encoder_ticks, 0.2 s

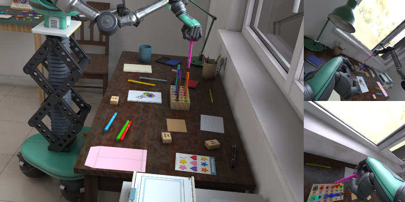R joints 60 11 -28 67 1 -89 41, 675 -203 313, 4 -7 -100, 90 -44 6, 2, tips 18 34 106, 19 57 108, 6 45 63, -10 42 56, -22 42 51. L joints -19 20 32 113 106 -74 9, 353 259 273, -1 -99 -17, -100 1 0, 14, tips 17 -26 107, 18 -67 108, 6 -44 74, -10 -40 66, -22 -39 59. Torso joints 337. Base. Camera 538 -1815 780, -1 90 -44, 100 5 8
2733,2168,1735,2813,2064,1037,2512,2,18,34,106,19,57,108,6,45,63,-10,42,56,-22,42,51,1829,2272,2407,3336,3258,1203,2149,14,17,-26,107,18,-67,108,6,-44,74,-10,-40,66,-22,-39,59,337,0,0,2048

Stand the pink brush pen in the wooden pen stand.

2726,2168,1730,2813,2058,1044,2516,0,19,42,102,20,48,102,6,45,63,-10,41,56,-22,42,51,1829,2272,2407,3336,3259,1203,2149,14,17,-26,107,18,-67,108,6,-43,73,-10,-40,66,-22,-39,59,337,0,0,2048
